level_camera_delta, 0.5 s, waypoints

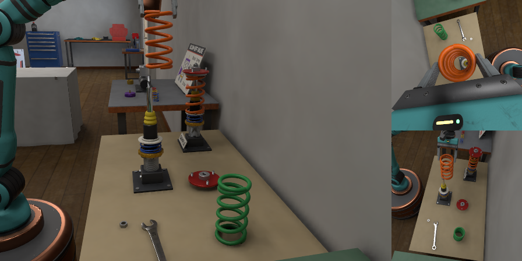R -110 -27 963, 12 85 -51, -97 0 -23, 85. Camera 529, 1 33 94, 100 -3 0

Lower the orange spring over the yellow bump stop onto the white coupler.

R469507498500500500492
